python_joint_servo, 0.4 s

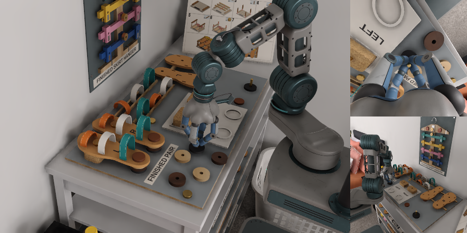R joints 37 -84 6 124 0 50 -48, 401 125 51, 0 0 -100, -8 100 0, 5, tips 0 -11 157, 13 0 156, 0 13 157, -12 0 156. Torso joints 502. Base. Camera 37 1078 876, 34 -73 -59, -88 -47 6
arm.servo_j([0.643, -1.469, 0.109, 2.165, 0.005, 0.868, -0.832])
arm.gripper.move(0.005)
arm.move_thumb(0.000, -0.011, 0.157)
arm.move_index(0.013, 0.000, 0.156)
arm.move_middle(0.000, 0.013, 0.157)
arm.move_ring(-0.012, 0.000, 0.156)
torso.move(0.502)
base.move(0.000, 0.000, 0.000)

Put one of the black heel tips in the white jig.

arm.servo_j([0.715, -1.464, -0.023, 2.193, 0.005, 0.972, -0.909])
arm.gripper.move(0.000)
arm.move_thumb(0.000, -0.004, 0.153)
arm.move_index(0.004, 0.000, 0.151)
arm.move_middle(0.000, 0.003, 0.152)
arm.move_ring(-0.004, 0.000, 0.152)
